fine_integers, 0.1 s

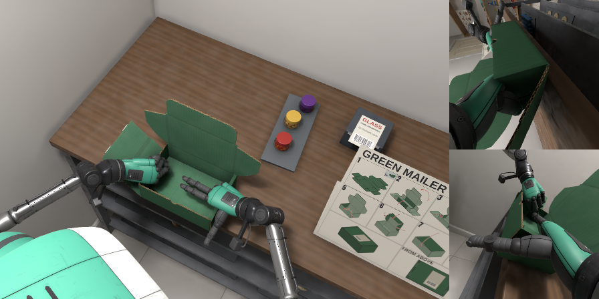R 474 24 10, 4 34 -94, 14 93 34, 96, tips 107 0 80, 27 146 94, 4 156 99, -10 34 102, -31 50 111. L 521 212 42, 86 2 -51, -3 100 -1, 0, tips 12 -38 124, 25 -49 125, 7 -50 124, -10 -43 56, -22 -41 51. Base. Camera 38 -180 1124, 48 19 -85, 45 -89 5
47362,2449,1005,2289,30679,5437,9600,10685,9,7982,2692,14621,9379,389,15576,9949,-1024,3434,10198,-3075,4956,11103,52122,21156,4233,-410,21025,48,0,1178,-3769,12397,2487,-4884,12527,692,-5033,12372,-1048,-4302,5623,-2196,-4146,5090,0,0,0

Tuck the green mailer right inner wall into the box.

47391,1739,529,2342,31044,3964,9600,10689,2,7992,2689,14638,9390,398,15678,9805,-1005,2887,9637,-3583,5026,11063,52184,21268,3145,-285,20642,78,0,1866,-6744,11036,1870,-3380,11843,520,-4062,11804,-1069,-4328,5613,-2157,-4147,5085,-14,2,0
